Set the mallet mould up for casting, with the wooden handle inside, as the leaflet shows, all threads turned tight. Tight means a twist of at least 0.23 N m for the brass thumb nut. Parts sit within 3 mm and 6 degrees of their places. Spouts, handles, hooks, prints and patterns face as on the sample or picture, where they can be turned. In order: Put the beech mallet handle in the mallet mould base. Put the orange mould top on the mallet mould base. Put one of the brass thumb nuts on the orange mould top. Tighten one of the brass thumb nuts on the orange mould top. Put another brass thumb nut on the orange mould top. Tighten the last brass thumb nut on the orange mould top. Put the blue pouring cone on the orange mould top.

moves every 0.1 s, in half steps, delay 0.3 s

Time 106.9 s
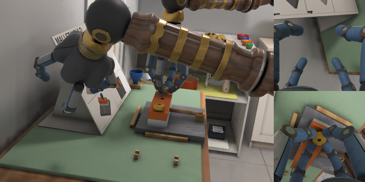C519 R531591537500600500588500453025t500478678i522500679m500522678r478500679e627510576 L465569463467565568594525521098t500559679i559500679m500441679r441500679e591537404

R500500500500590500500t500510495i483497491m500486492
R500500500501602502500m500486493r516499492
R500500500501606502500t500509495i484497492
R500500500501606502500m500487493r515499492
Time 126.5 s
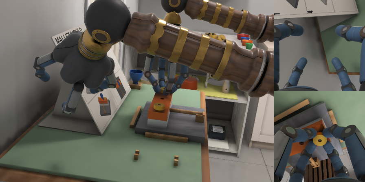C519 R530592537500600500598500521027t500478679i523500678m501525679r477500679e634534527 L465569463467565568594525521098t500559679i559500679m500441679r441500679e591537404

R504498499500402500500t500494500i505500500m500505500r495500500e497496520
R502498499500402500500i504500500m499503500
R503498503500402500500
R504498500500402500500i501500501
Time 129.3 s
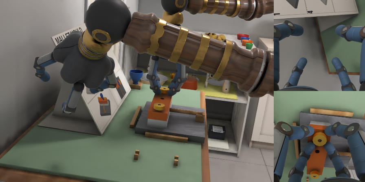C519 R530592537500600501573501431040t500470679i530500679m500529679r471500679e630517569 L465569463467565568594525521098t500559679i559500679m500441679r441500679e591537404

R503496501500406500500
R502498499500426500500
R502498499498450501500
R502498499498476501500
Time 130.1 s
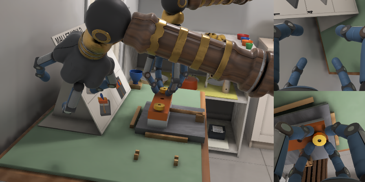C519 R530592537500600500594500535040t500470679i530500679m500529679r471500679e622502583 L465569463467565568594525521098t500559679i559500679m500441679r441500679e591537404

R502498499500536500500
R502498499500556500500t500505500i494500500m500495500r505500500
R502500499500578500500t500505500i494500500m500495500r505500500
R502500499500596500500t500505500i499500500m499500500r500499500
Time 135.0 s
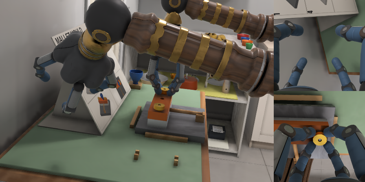C519 R530593536500600500568500574034t500474679i526500679m501527679r473501679e634533529 L465569463467565568594525521098t500559679i559500679m500441679r441500679e591537404

R503498501500402500500
R503498501500402500500
R504500500500402500500
R503498501500402500500
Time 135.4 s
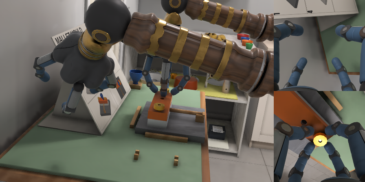C519 R530592536500600500508500600040t500471679i531500679m500530679r471500679e635533532 L465569463467565568594525521098t500559679i559500679m500441679r441500679e591537404

R503498501500402500500i499500500e493494526
R503498501500402500500
R503498501500402500500
R502500499499402498500
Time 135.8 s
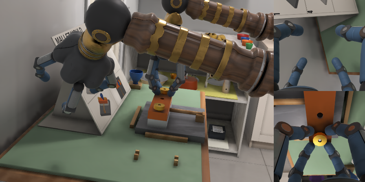C519 R531592536500600501430499571039t500471678i530500679m500530679r471500679e635532536 L465569463467565568594525521098t500559679i559500679m500441679r441500679e591537404

R503498501499402498500
R503498501500400500500e495488536
R503500501500398500500
R501498504500396500500
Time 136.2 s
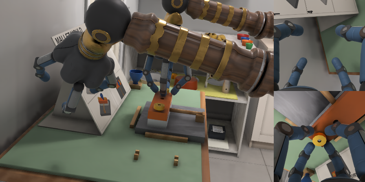C519 R531592537500600500400500503039t500471679i530500679m500530679r471500679e635531541 L465569463467565568594525521098t500559679i559500679m500441679r441500679e591537404

R503498501500396500500
R502498499500398500500e490480545
R502498499500398500500
R501498502500398500500
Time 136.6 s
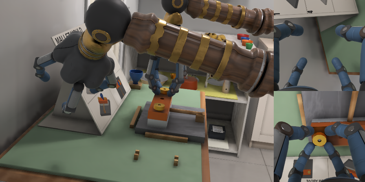C519 R531592537499600500428500431039t500471679i530500679m500530679r470500679e635529549 L465569463467565568594525521098t500559679i559500679m500441679r441500679e591537404

R501498502500406500500
R503498501499424498500
R502498499499448498500
R502500499498476501500
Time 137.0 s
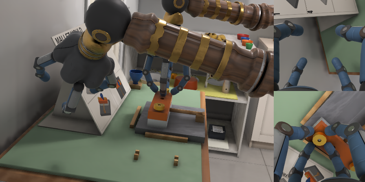C519 R530593537499600501489501401039t500471679i530500679m500530679r470500679e634525556 L465569463467565568594525521098t500559679i559500679m500441679r441500679e591537404

hold
R504498499
hold
R502498499500504500500t500504500i496500500m500496500r504500500
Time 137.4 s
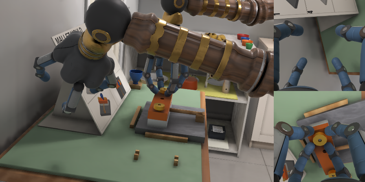C519 R530593537500600500530500405039t500471679i529500679m500529679r470500679e632522562 L465569463467565568594525521098t500559679i559500679m500441679r441500679e591537404

R503498501500508500500m500495500r505500500
R503500501500520500500t500504500i495500500m500495500r505500500
R502498499500540500500t500504500i495500500m500495500r505500500
R502498499500564500500t500504500i495500500m500495500r505500500e500512474
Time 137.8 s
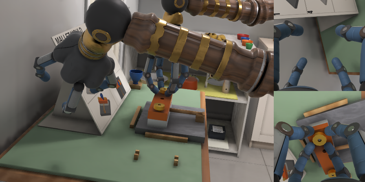C519 R530592537500600500528500404036t500473679i528500679m500528679r472500679e633522561 L465569463467565568594525521098t500559679i559500679m500441679r441500679e591537404

R502500499500588500500t500504500i495500500m500500499r505500500
R504500499500602500500t500501499i497501498m499496498r503500498
R504500499502606499500t500507496i487501493m499486493r512499493
R504500499502606499500t500514492i478501487m499477488r522499487
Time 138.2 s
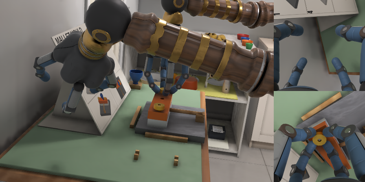C519 R530592537500600499490499401027t500477679i524499680m501524680r477500679e634525555 L465569463467565568594525521098t500559679i559500679m500441679r441500679e591537404

R504498499501604502500t500517490i474501484m500474484r526499484e500512468
R504498499501602502500i475501485m500475485
R502498499500602500500t500516491
R504498499500602500500
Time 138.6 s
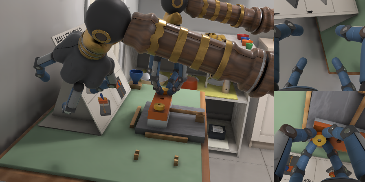C519 R531593537500600500421500439024t500478678i522499678m500522678r478500678e635530545 L465569463467565568594525521098t500559679i559500679m500441679r441500679e591537404

R504498499500600500500
R502496499500598500500
R502496499500598500500
R504498499500596500500e494500490
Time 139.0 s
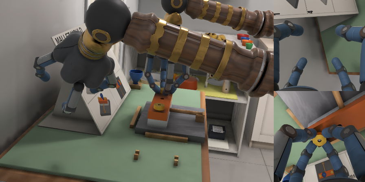C519 R531593537500600500401500514023t500479678i521499678m500522678r479501678e635532539 L465569463467565568594525521098t500559679i559500679m500441679r441500679e591537404

R504496499500588500500
R501496497500576500500
R501496497500568500500i475504485m497475485r524497485
R501496497501568502500
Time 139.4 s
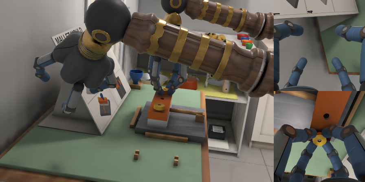C519 R531593537500600500436500577023t500479678i522498678m502522678r479501678e635532535 L465569463467565568594525521098t500559679i559500679m500441679r441500679e591537404

R501496497501568502500i475506485m495475486r524495486
R502496499500568500500
R500496500500568500500i475508485m492475486r523492486
R499498498500568500500
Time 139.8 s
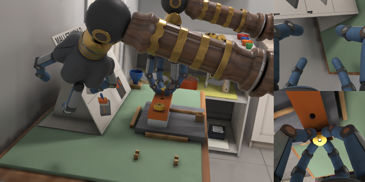C519 R531593537500600500485500599023t500479678i522497678m504522678r479504678e635533532 L465569464467565568594525521098t500559679i559500679m500441679r441500679e591537404

R498496501500556500500i474511484m488475485r522489486
R498496501500538500500i474513484m486475485r522487486
R500496500500528500500i475515485m484475486r522484487
R502496499500526500500t501516491i477517485m483475485r523481485
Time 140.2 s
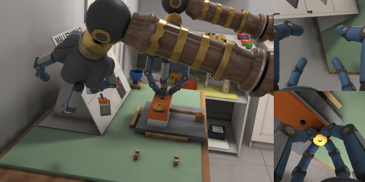C519 R531593536500600500529500596024t500479678i522494678m508522678r481506677e635533530 L465569463467565568594525521098t500559679i559500679m500441679r441500679e591537404

R502496499500526500500t501515491i478519486m482476485r524479485
R502496499500526500500t501516491i478521486m481476485r524478485
R502496499500526500500
R502498499500498500500t501516491m479476485
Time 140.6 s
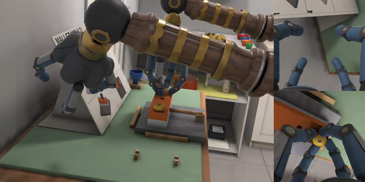C519 R530593537500600500552500586022t500479678i520492677m508521678r479509678e634533529 L465569463467565568594525521098t500559679i559500679m500441679r441500679e591537404

Rt501516491
Rt501516491i479520486
Rt501516491i479520487r525479484
Rt501516491
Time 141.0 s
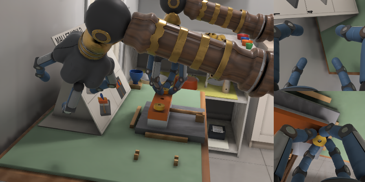C519 R530593537501600500555499583023t500479677i519493677m507521678r479508678e634533529 L465569463467565568594525521098t500559679i559500679m500441679r441500679e591537404

Rt501513493i482515490m485479488r522484488
Rt500505498i493504497m496492497r508496497
Rt500499500i501500500m500501500r499500500
Rt500499500
Rt500498500i502501500m498502500r498498500
Rt500498500i502502500m498502500r497498500
Rt500495500i506503500m497505500r494497500
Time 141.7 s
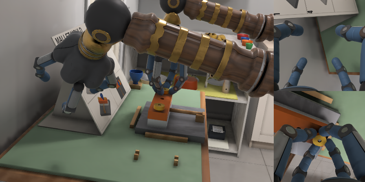C519 R530593537501600500556499583025t500478678i521492678m509523678r478510678e634533529 L465569463467565568594525521098t500559679i559500679m500441679r441500679e591537404

Rt500493500i508505500m495506500r493495500
Rt500492501i507506501m494506500r494493501
Rt500494501i504505501m495503501r497494501
Rt500495501i501503501r500496501
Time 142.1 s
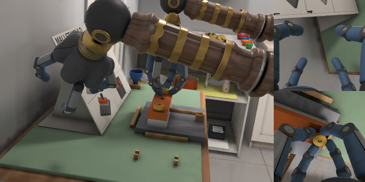C519 R530593537501600500556499583032t500474678i525494678m507526678r474508678e634533529 L465569463467565568594525521098t500559679i559500679m500441679r441500679e591537404

Rt500499500i498502499m498498499r502498499
R503500501t500507498i490501496m499490496r510499496
Rt500514494i483500491m499482491r517499491
Rt500516493i479500489m500479489r521499489
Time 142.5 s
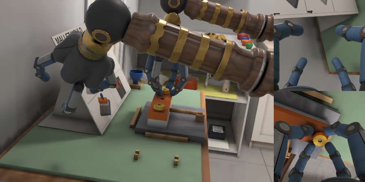C519 R530593537501600500556500583043t500468678i530499678m501530679r470501679e634533529 L465569463467565568594525521098t500559679i559500679m500441679r441500679e591537404

Rt500492503i510500503m500509503r489500503
R502490499t500482505i519501504m500519504r480501504
R502484499t500473504i528501504m500528504r472501504
R503474501t500482501m500521501
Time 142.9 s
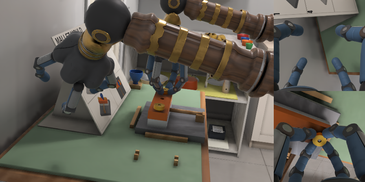C519 R530593537501600500556499583026t500478675i522499675m500523675r478499675e634533529 L465569463467565568594525521098t500559679i559500679m500441679r441500679e591537404

R501464504499500503500t500492500i510500500m500510500r491500500
R500460517502506514500i502500500m500502500
R500464532502512525500m500499500
R501472551501518534500i499500500r501500500
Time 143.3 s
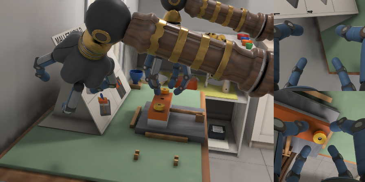C519 R530589537500600500556500583077t500452679i548500679m500548679r452500679e634533529 L465569463467565568594525521098t500559679i559500679m500441679r441500679e591537404

R499482567499524541500
R496492577496526543500
R494500582492528544500
R495508584487532544500
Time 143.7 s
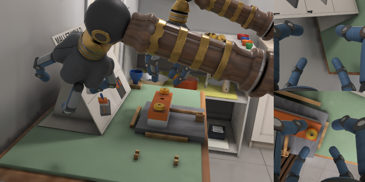C519 R529581546479598502564512576077t500452679i548500679m500548679r452500679e646537524 L465569463467565568594525521098t500559679i559500679m500441679r441500679e591537404

R496514586482534542500
R495518588477534539500
R493520589471536540500
R491522590465538536500
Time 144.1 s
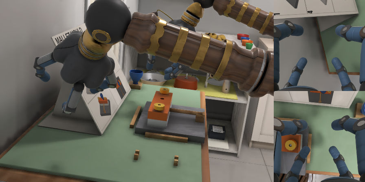C519 R526582564450587502571540558077t500452679i548500679m500548679r452500679e656539519 L465569463467565568594525521098t500559679i559500679m500441679r441500679e591537404

R490520592460538529500
R490512588465532520500
R490506577472524516500
R493502557482516509500
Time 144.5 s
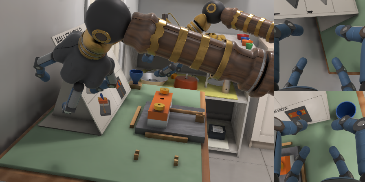C519 R523585583429571500568569525077t500452679i548500679m500548679r452500679e657539522 L465569463467565568594525521098t500559679i559500679m500441679r441500679e591537404

R495498536491508504500
R499496518
hold
hold
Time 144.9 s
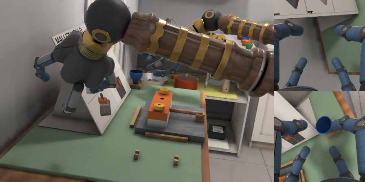C519 R520587598423563499563577501077t500452679i548500679m500548679r452500679e652538530 L465569464467565568594525521098t500559679i559500679m500441679r441500679e591537404

hold
hold
R501500497
hold
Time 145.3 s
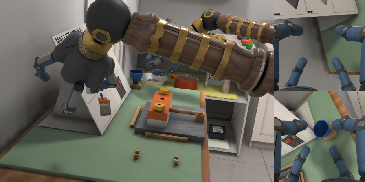C519 R520586600422563499563578500077t500452679i548500679m500548679r452500679e652537530 L465569463467565568594525521098t500559679i559500679m500441679r441500679e591537404

hold
R501498497
hold
Rt500490500i502500500m500495501r498500500
Rt500483502
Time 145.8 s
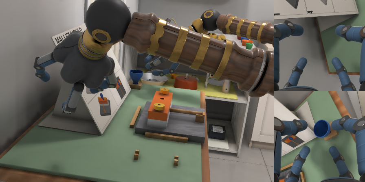C519 R520587600422563499563578500077t500452679i548500679m500548679r452500679e652537530 L465569464467565568594525521098t500559679i559500679m500441679r441500679e591537404

Rt500483502m500491498
Rt500483501m500489497
Rt500483500m500489497
Rt500483499m500490496
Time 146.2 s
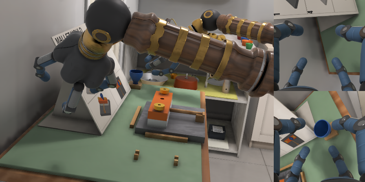C519 R520587599422563499563578500086t500439681i550500679m500544680r451500679e652537530 L465569464467565568594525521098t500559679i559500679m500441679r441500679e591537404

Rt500483498m500490496
Rt500486498m500490496
Rt500490499m500490495
Rt500493500m500490495
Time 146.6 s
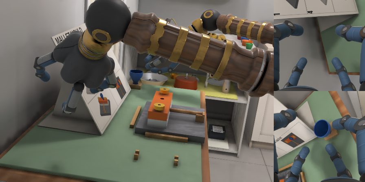C519 R520587599422563499563578500093t500421681i550500679m500533676r450500679e652537530 L465569464467565568594525521098t500559679i559500679m500441679r441500679e591537404

Rt500495500m500491495
Rt500495500m500491495
Rt500494500m500491494
Rt500494500m500491494
